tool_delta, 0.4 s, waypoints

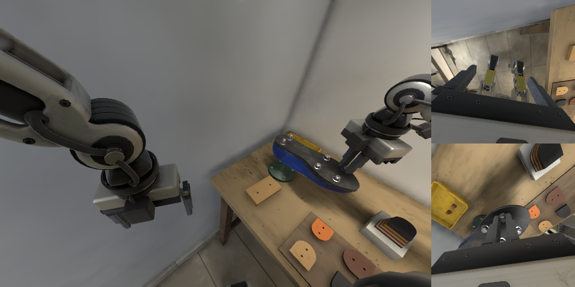R 367 326 266, 0 100 -1, 9 -1 -100, 13. L -115 309 128, 0 100 0, 98 0 21, 110. Base. Camera 491, 0 67 74, 100 0 0

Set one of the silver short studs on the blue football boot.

R500501501500500612487 L500500500
